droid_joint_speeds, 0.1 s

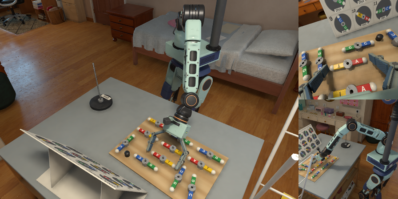R joints -52 63 0 84 82 -22 124, 553 494 862, 64 20 -74, 32 -95 1, 138. Torso joints 433. Base. Camera 892 942 1641, -42 -66 -63, -84 55 -2

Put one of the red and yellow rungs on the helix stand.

[0.01, 0.01, 0.01, -0.02, 0.04, 0.00, -0.05, 0.00, 0.000, 0.000, 0.000, 0.00]
